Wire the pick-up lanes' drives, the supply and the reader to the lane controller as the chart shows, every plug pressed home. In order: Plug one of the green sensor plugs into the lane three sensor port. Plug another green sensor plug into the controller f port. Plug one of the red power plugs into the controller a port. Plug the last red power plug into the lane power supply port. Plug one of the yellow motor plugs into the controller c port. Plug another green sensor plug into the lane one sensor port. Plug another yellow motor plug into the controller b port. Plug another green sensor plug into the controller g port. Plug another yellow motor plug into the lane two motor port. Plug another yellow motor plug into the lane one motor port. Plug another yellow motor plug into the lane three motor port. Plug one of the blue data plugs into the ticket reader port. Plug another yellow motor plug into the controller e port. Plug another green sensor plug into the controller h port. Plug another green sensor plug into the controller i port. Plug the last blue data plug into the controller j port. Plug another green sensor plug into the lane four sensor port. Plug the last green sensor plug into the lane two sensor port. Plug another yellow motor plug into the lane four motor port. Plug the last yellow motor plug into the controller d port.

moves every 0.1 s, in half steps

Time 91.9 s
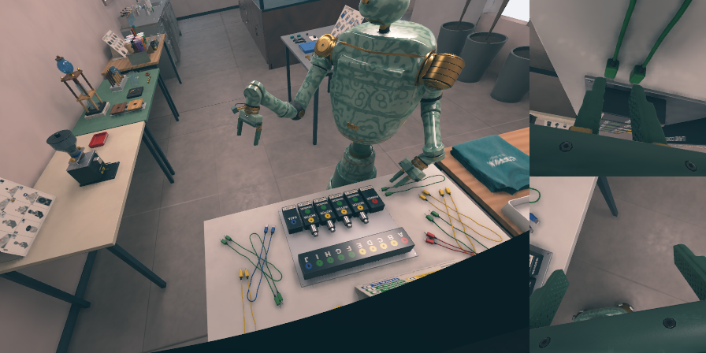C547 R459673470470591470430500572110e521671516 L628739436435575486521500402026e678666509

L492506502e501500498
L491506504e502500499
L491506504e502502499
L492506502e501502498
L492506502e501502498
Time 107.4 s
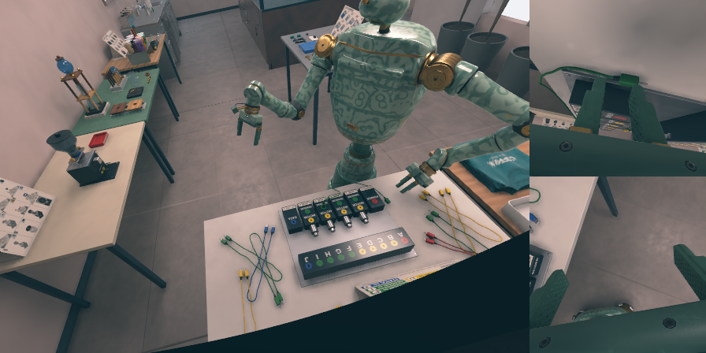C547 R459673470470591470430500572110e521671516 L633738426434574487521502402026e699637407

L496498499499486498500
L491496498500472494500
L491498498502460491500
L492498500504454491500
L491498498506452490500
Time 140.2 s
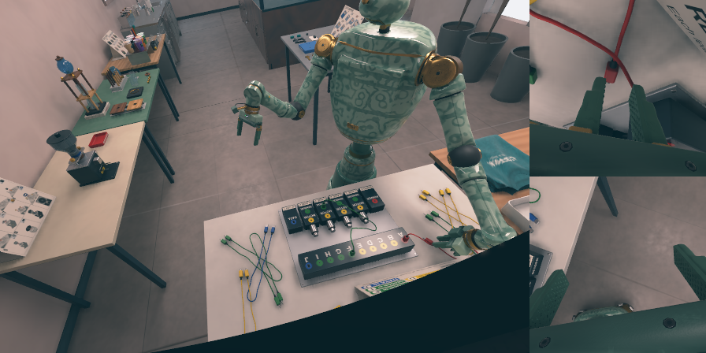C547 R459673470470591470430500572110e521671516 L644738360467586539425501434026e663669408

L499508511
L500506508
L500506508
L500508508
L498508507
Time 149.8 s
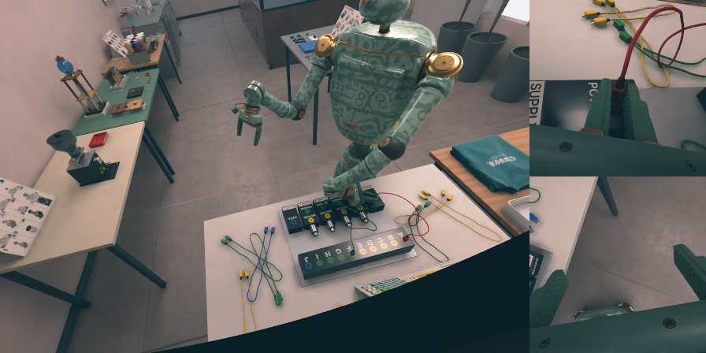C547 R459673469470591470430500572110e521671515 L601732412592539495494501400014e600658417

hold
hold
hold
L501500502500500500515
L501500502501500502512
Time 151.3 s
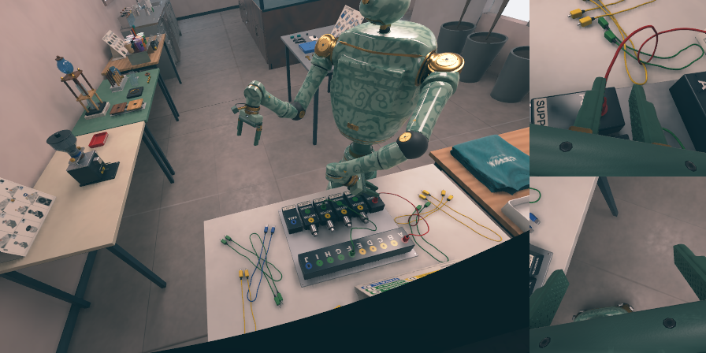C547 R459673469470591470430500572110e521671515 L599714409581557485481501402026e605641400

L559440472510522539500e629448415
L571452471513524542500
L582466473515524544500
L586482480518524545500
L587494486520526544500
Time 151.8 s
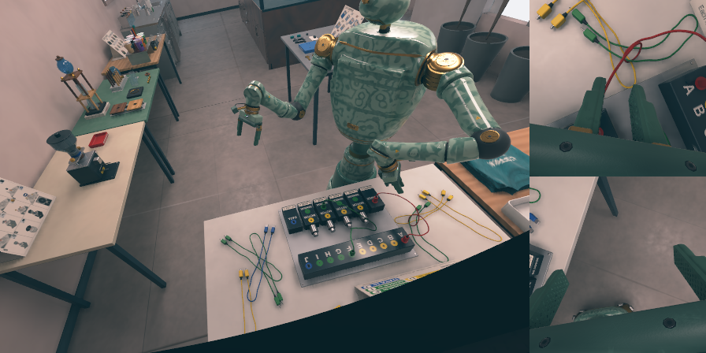C547 R459673469470591470430500572110e521671515 L619705402545587480458501409026e650632384

L587498492521526542500
L586500498523526540500
L585500503525526539500
L585504511527526539500
L579516519530528538500
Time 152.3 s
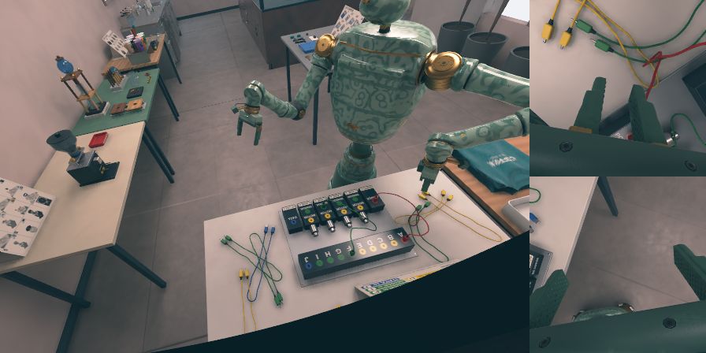C547 R459673470470590470430500572110e521671515 L643706403506600496436501423026e698617401

L574532522532528537500
L564552523534526535500e539466546
L554566523533524533500
L543578522535524530500
L537584521534522526500
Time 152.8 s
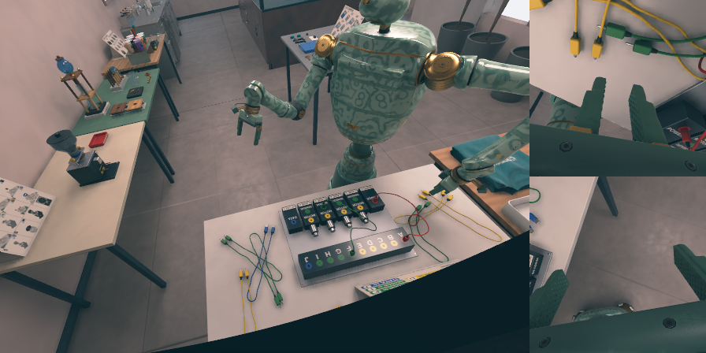C547 R459673470470590470430500572110e521671515 L658723409479593530419501441026e706610409

L523582519526520520500
L510572516519516516500
L505546511513508509500
L502516506
L501502502500502500500
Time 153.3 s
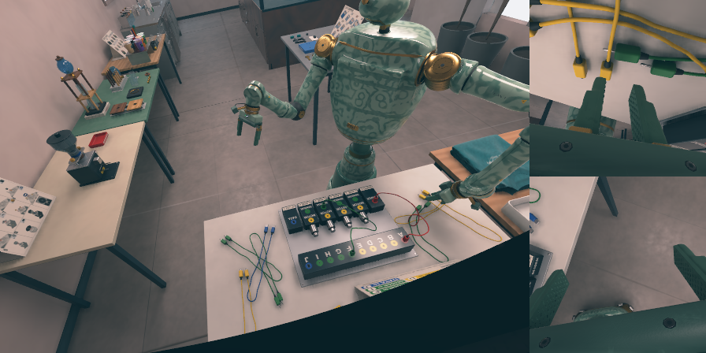C547 R459673469470591470430500572110e521671515 L660736412474586544414499449026e698622401

hold
L499500502
L502510514500498500500
L504524530499494498500
L503532534
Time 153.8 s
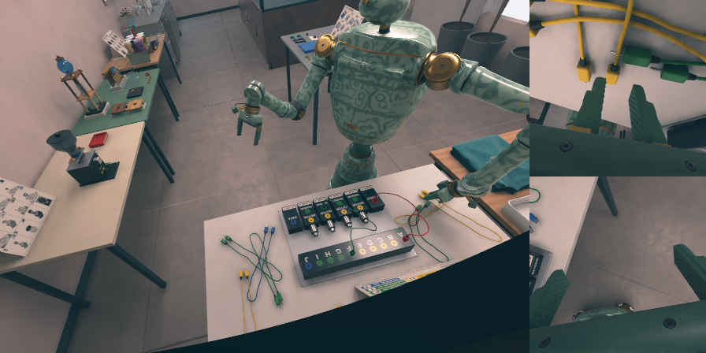C547 R459673470470591470430500572110e521671515 L661740416473586543415500447026e697623400

L497536530500496500500
L495536520
L495530512
L496516507
hold
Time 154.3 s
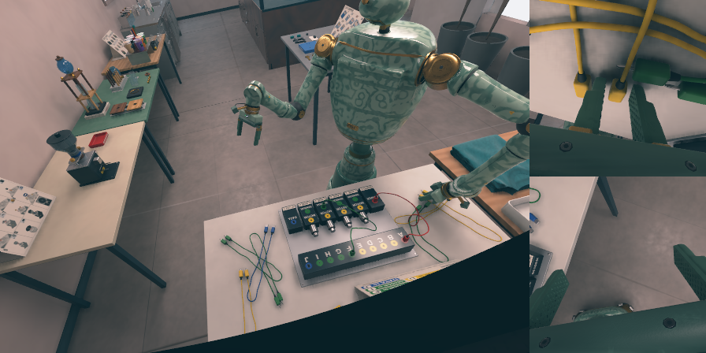C547 R459673470470591470430500572110e521671515 L659748420473586543416500446026e693630399

hold
L502500499498500501474
hold
hold
hold
hold
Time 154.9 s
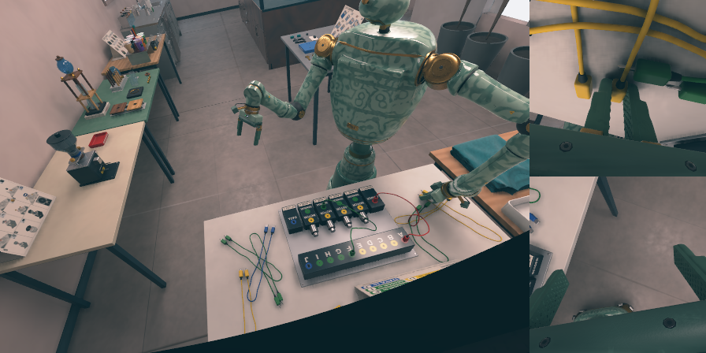C547 R459673470470591470430500572110e521671515 L660748420473587542416499446014e693630399

hold
L497462497497500497500
L495428495492500494500
L486422495488502493500
L479428491483504490500
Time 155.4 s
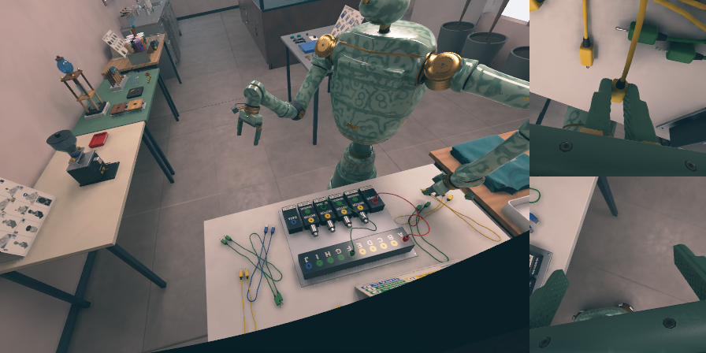C547 R459673470470590470430500572110e521671515 L658734419477591535415500447014e700620402

L476430486478506487500
L464424480473506482500
L451410471463508479500
L438414460457508476500
L425428451454508475500
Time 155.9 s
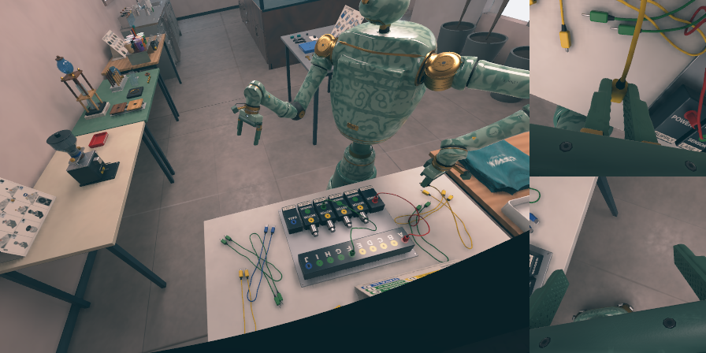C547 R459673470470590470430500572110e521671515 L645712411497600505412500453014e705612407

L416450446452508475500
L411472443452510475500
L404486440451510478500e364574422
L402494441451510478500
L398496440449510478500
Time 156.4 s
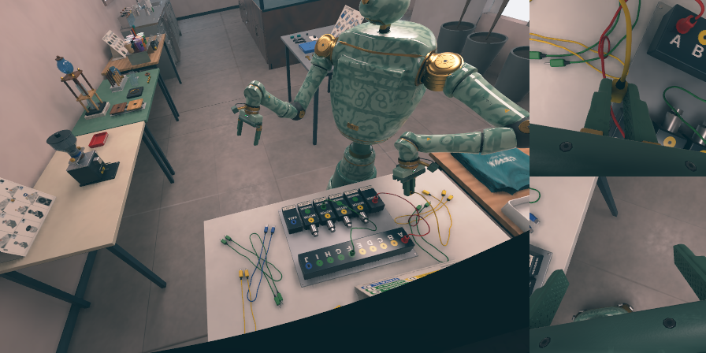C547 R459673469470591470430500572110e521671515 L623706397516593465409500459014e676629389

L398498442449510480500
L396504440450510482500
L394512441452510483500
L398526442455510485500
L410538447459508486500
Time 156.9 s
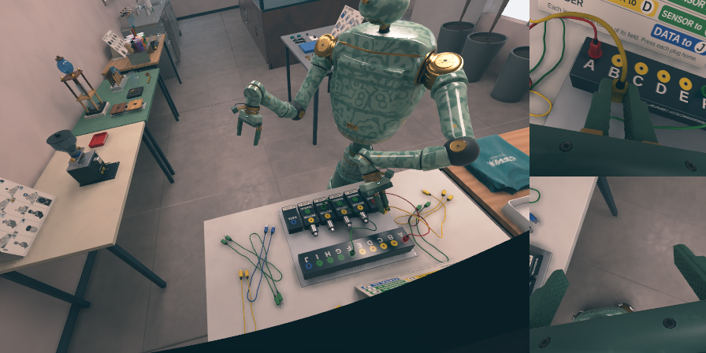C547 R459673470470591470430500572110e521671515 L592710378527561426406500466014e637642388

L437548456469508492500
L464552464480506495500
L486536479491504498500
hold
hold
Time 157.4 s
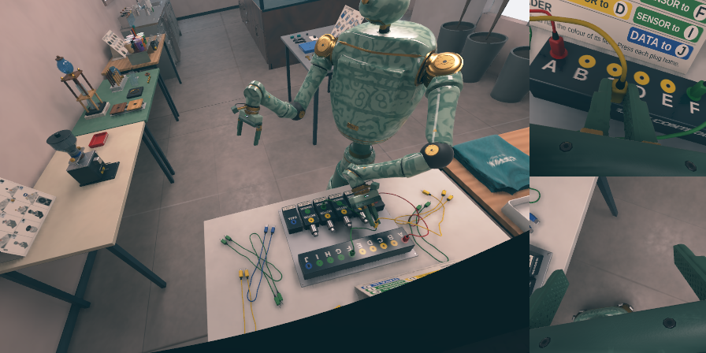C547 R459673470470591470430500572110e521671515 L585719371526550417405499469014e625650394

hold
L507504480502500499500
L514506457504500499500
L517506446504500501500
L517508448507502502500
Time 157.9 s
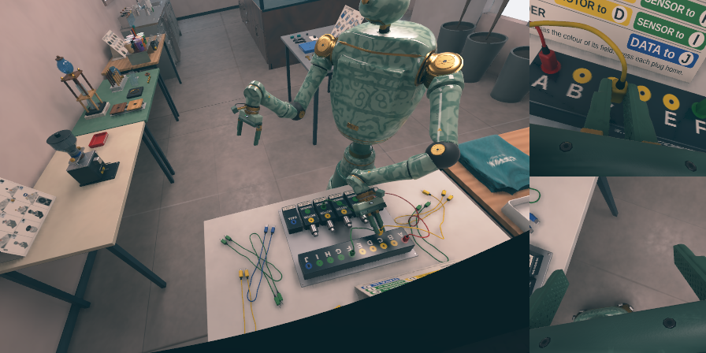C547 R459673469470591470430500572110e521671515 L588720362526552419405500469014e628648392

L517510452
L515516461504500501500
L510522477
L504524491
L500516500
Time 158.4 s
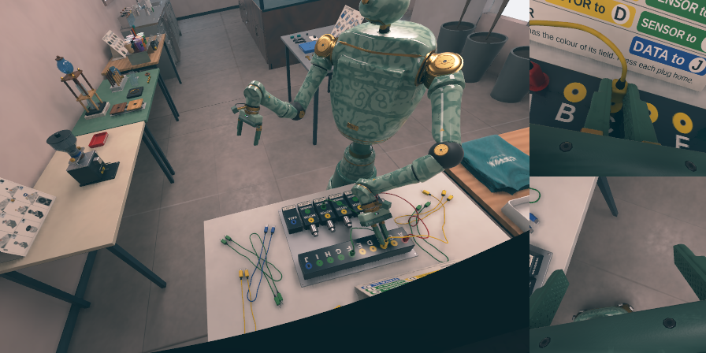C547 R459673469470591470430500572110e521671515 L591725355526555420405500469014e630648392

L501504502
hold
hold
L500500500
L502504499
L502510499
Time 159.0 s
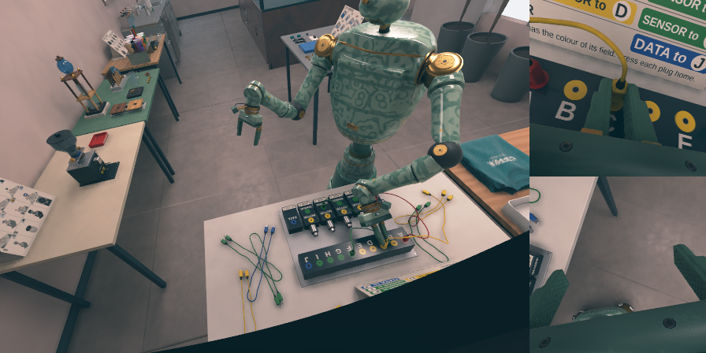C547 R459673470470590470430500572110e521671515 L591726355526555420405500469014e630648392

L502510499
L501512498
L501514498502500501500
L501514498
L501516498
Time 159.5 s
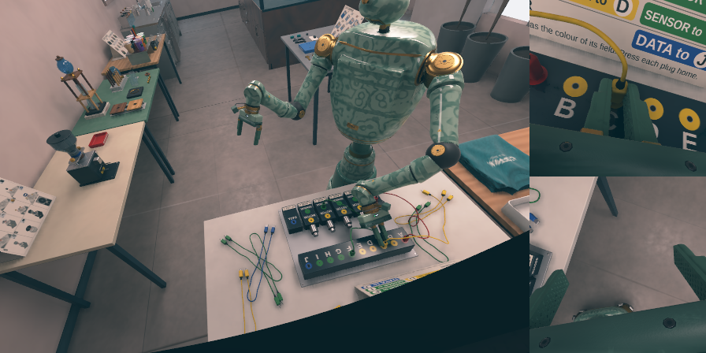C547 R459673470470590470430500572110e521671515 L591728355526555420405500469014e630650393

L501514498e490502503
L501516498
L501518498
L499502498502500499500
hold
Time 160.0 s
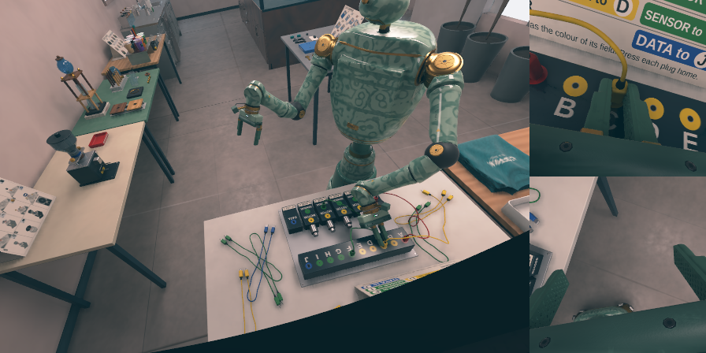C547 R459673470470591470430500572110e521671515 L591728355526555420405501469014e629649393

hold
hold
hold
hold
L499500498
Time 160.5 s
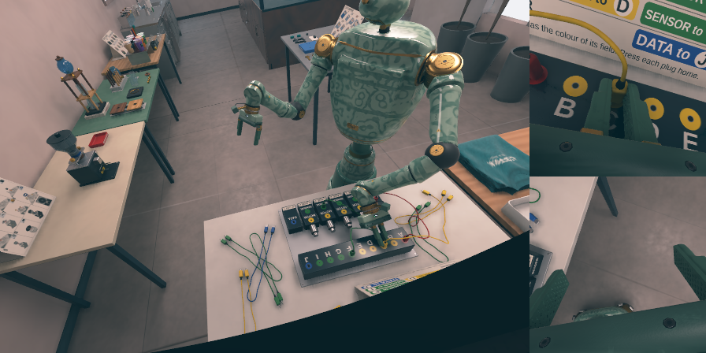C547 R459673470470590470430500572110e521671515 L591728355526555421405501469014e629649393

hold
hold
hold
L500500500
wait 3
L500500500500500500514
L500500500500500500512
hold
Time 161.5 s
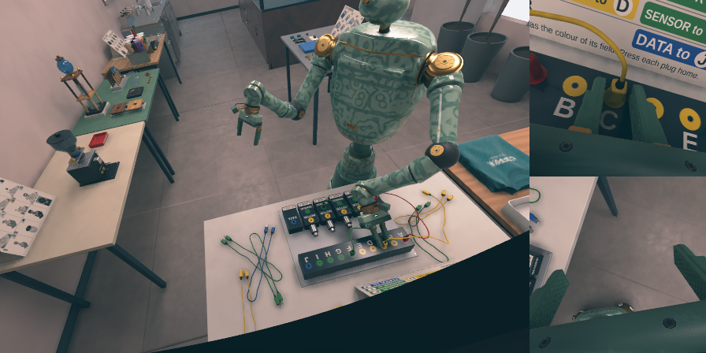C547 R459673470470591470430500572110e521671515 L591729355526555421405500469026e629649393

hold
L501498502
L495480520
L488458542502502501500
L499436546514508505500
L516416539527516507500
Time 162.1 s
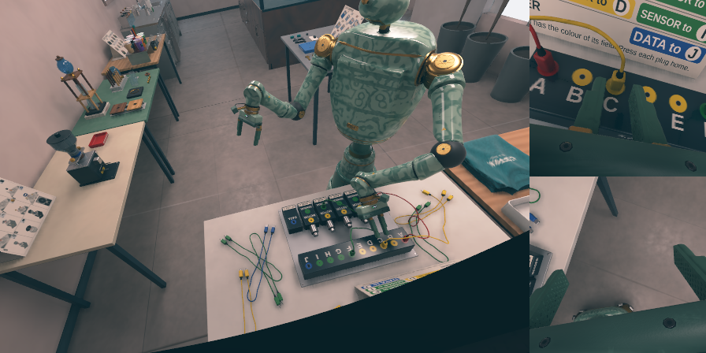C547 R458673470470591470430500572110e521671515 L590720362522559422404500472026e633645390

L533416533537520507500
L543424530541522508500
L548436535543524505500
L552448540544526503500
L556462541544526501500
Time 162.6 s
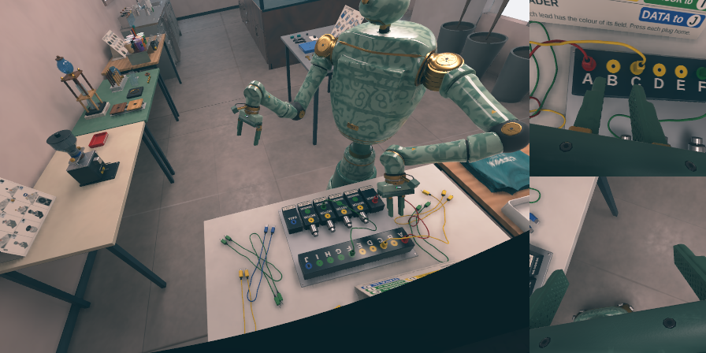C547 R459673470470591470430500572110e521671515 L601701372503585447400500495026e664626385

L561472544546526501500
L564484545547526498500
L562494546545526497500
L562506546544526493500
L559516545545526490500
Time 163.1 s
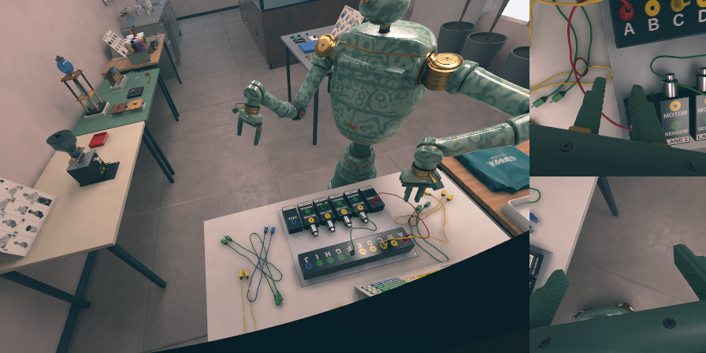C547 R459673470470590470430500572110e521671515 L618698384497599486402500520026e687619393

L557530543547526490500
L552542540545526488500
L544552534542526485500
L539560529541526481500
L536568528540526479500e439530471
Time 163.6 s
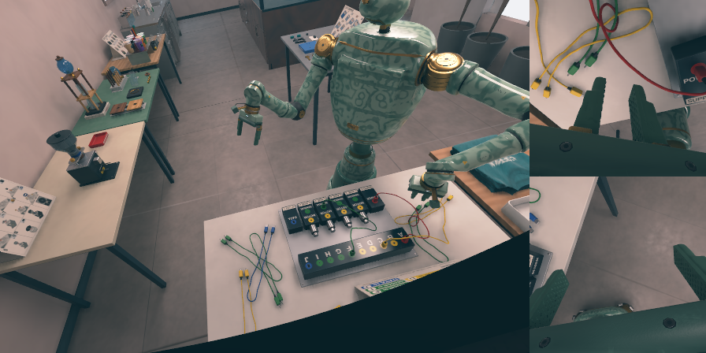C547 R459673470470590470430500572110e521671515 L631711394512596527410499544026e685622392

L533572524538526478500e428538471
L530576521534524479500e424548476
L529580523531524477500
L524574523526520481500
L519564518517514485500
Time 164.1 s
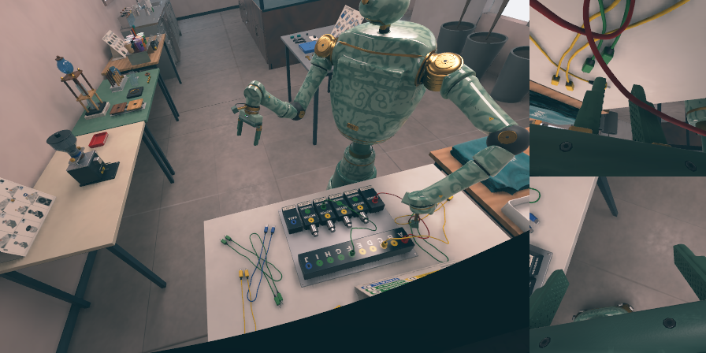C547 R459673469470591470430500572110e521671515 L639732401539578550422499563026e664636387

L511542512508508492500
hold
hold
hold
L500500500500500500505
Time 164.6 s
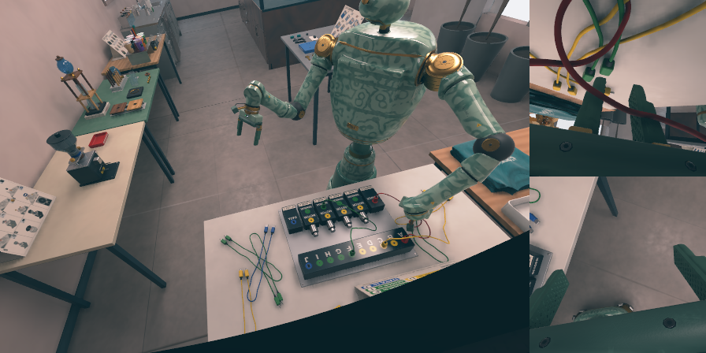C547 R459673470470590470430500572110e521671515 L641737402544574551424499566026e660640388

L502500499
L504502501500498500500
L507504502
L509504504500498500500
L509504504
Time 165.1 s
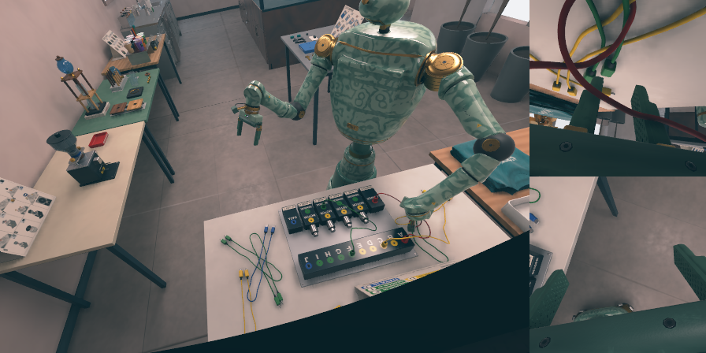C547 R459673470470591470430500572110e521671515 L642738402543574552424499565031e661641388

L509504502498498501500
L509504502498496501500
L509504504500496500500
L509506504
L509506504500496500500
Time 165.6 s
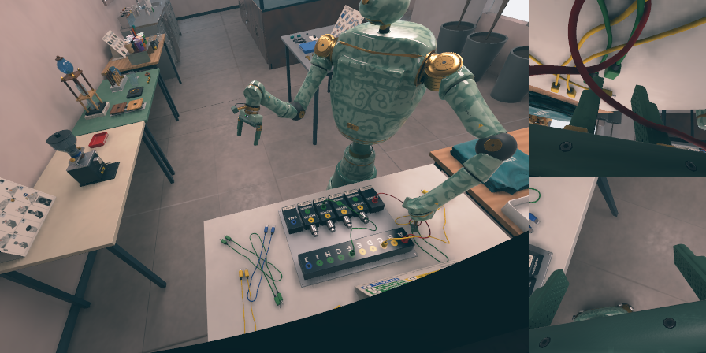C547 R459673470470591470430500572110e521671515 L644739403542574553422499563031e662641389

L509504504
L509504504500496500500
L509506504
L509506504500498500500
L507506504500496500500
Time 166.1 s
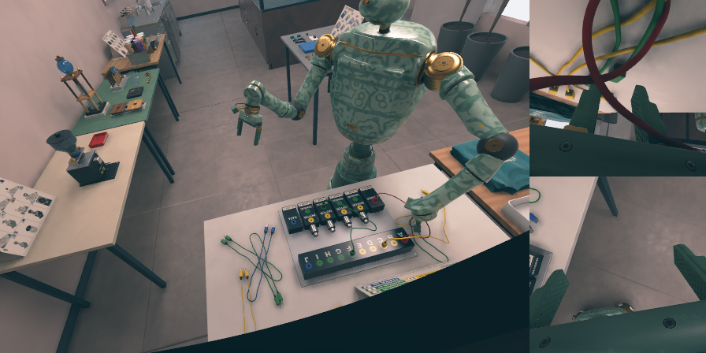C547 R459673470470591470430500572110e521671515 L647741404540574554420499560031e664642389

L508508506
L508508506500498500500
L505506505500498500500
L505506505500498500500
L505508505
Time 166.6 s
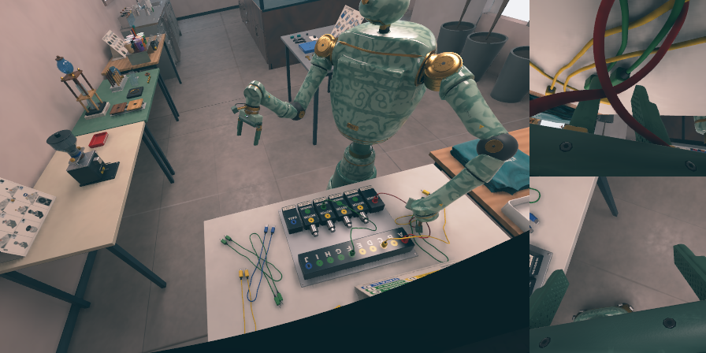C547 R459673470470591470430500572110e521671515 L649743405539574555419499558031e665643390

L505508505
L503508505
L503508505
L503506503
L503506503
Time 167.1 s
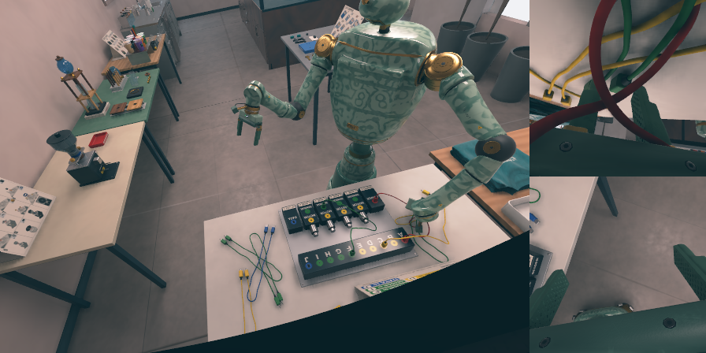C547 R459673470470591470430500572110e521671515 L650746406539574555419499558031e665644390

L501506504
L501506504
L503506503
L503506505
hold
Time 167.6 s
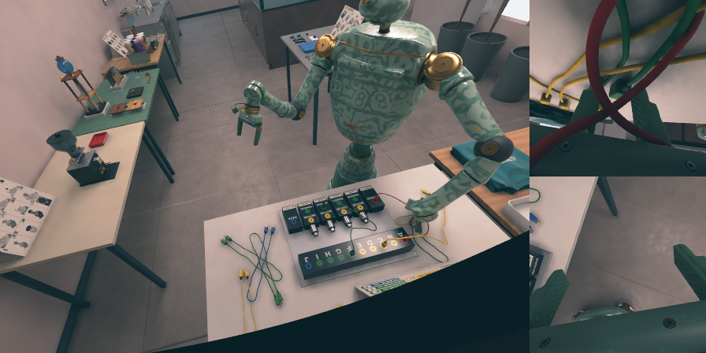C547 R459673470470591470430500572110e521671515 L650747407539574555419500558031e664645391

L502502501500498500500
L502502501500498500469
hold
hold
L501502502
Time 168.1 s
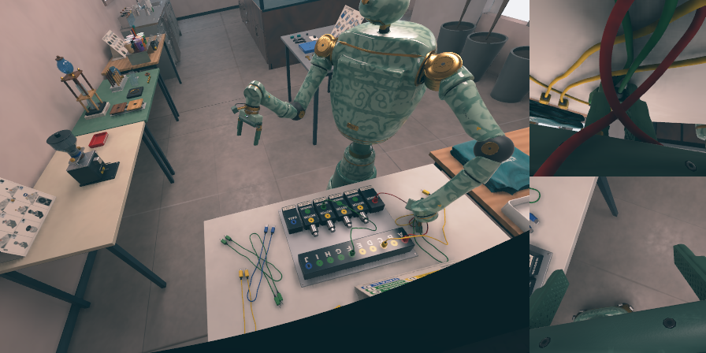C547 R459673470470591470430500572110e521671515 L650747407538574555418500557014e664645391

hold
hold
L499466502497496503500e523466492
L495430503491492506500e551436489
L481410507482482511500e576420499
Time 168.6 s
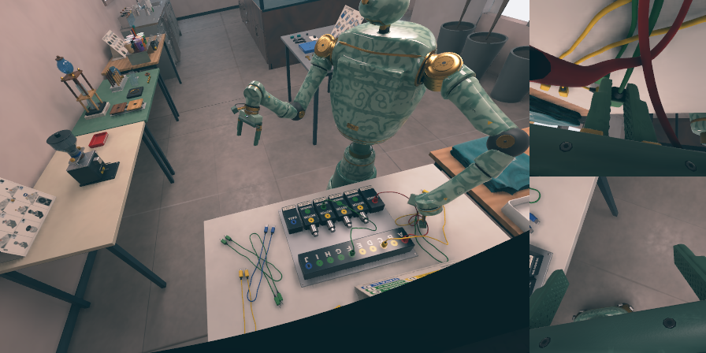C547 R459673469470591470430500572110e521671515 L649737408533579552416500554014e670638389

L468402511473472515500
L460406513469468516500
L456414514467466517500
L448424514464468513500
L442434515464468512500
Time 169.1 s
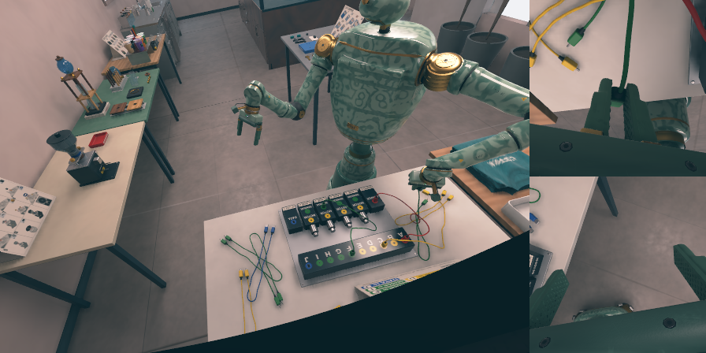C547 R459673470470590470430500572110e521671515 L637714411508595529404500527014e691622396

L435444519463466510500
L431458520462466506500
L425472522462468504500
L421484523461468502500
L423492520460466498500e369542449
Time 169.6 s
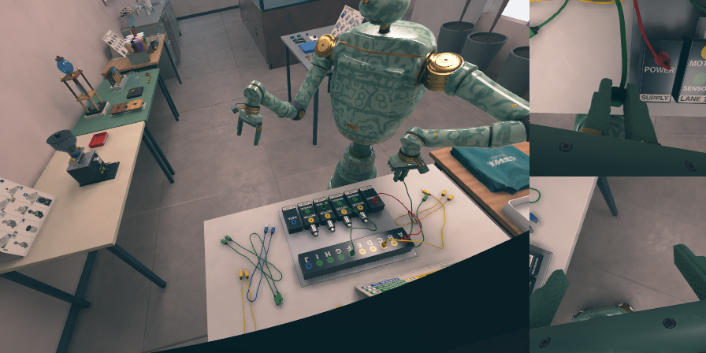C547 R459673470470591470430500572110e521671515 L617706417501600494400500495014e680625390

L421496521460466496500e336544456
L421498521462466496500e318536475
L419500523461466492500
L419502523460468490500
L415504524462468487500
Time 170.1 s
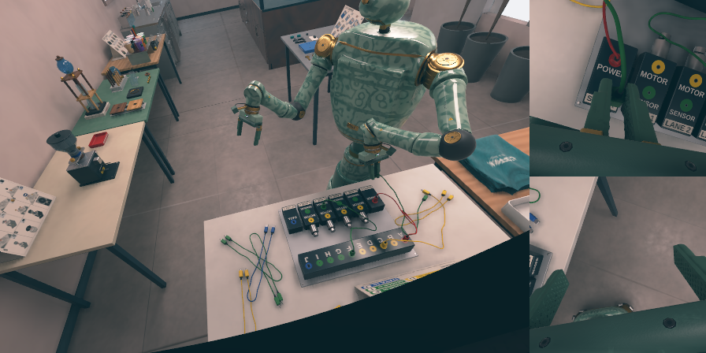C547 R459673469470591470430500572110e521671515 L594706422515590460406500465014e629633386

L416512526463468485500
L414522527464468482500
L418536526469470483500
L425546522473472484500
L451554511480478489500
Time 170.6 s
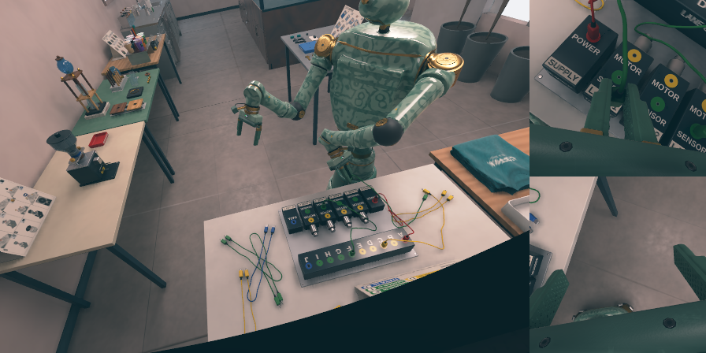C547 R459673470470591470430500572110e521671515 L572715428544570444421500439014e589635412

L479554499488488493500
L497534495495496497500
L501512498
hold
hold
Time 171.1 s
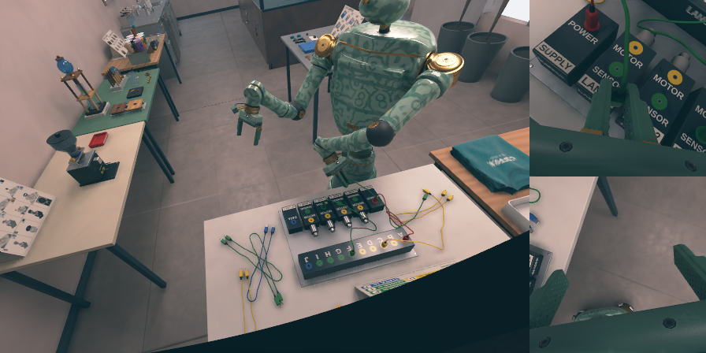C547 R459673470470590470430500572110e521671515 L571722427547567443423499436014e587642419

L512502484e514506484
L525504469e527506468
L532506463
L534508462
L528510466500500500500
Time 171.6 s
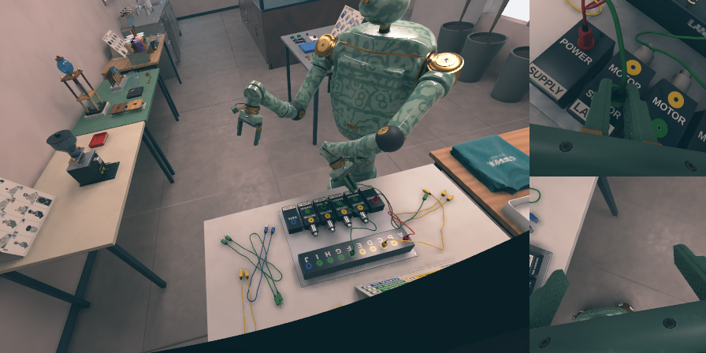C547 R459673470470591470430500572110e521671515 L578723419547567443423500436014e593643412

L522516474
L515520486
L507520494
L500512500
L501504502
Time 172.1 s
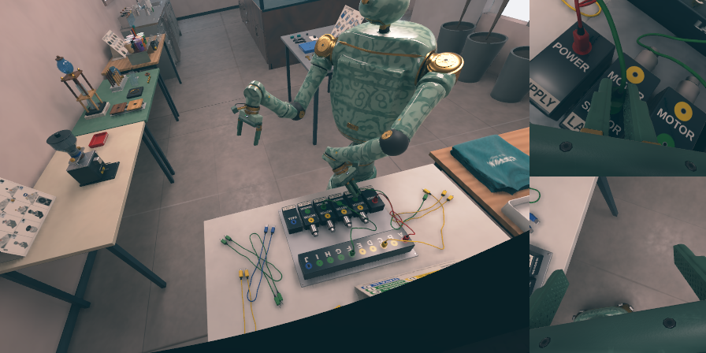C547 R459673470470591470430500572110e521671515 L580728416547567443423500436014e596646410

L500500500502500501500
hold
L500500500500500500500
hold
hold
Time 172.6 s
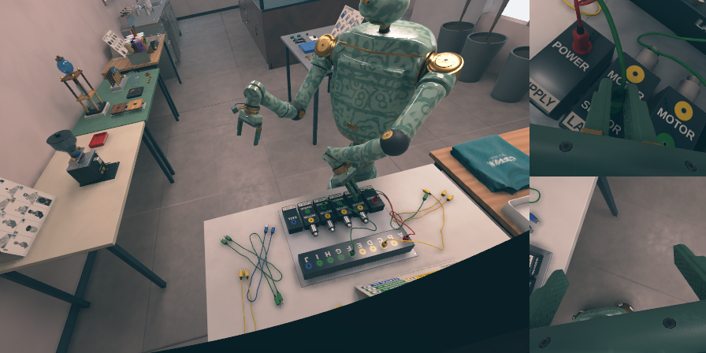C547 R459673470470591470430500572110e521671515 L580728416547568444423500436014e597646410

L500502500
L500508500
L501510502
L502508501
L501510502
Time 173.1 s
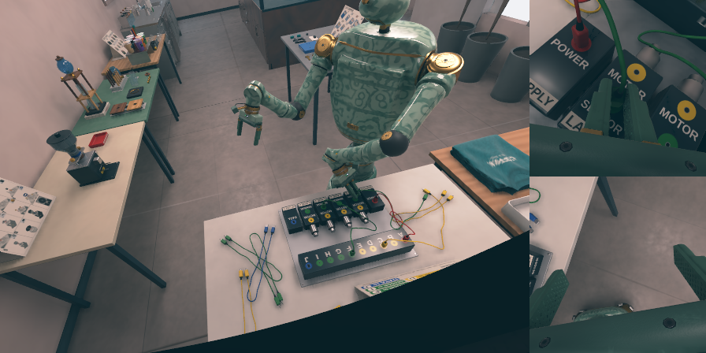C547 R459673470470590470430500572110e521671515 L580730416547567443423500436014e597647411

L501512502
L501510502
L501512502
L501514502
L501512502
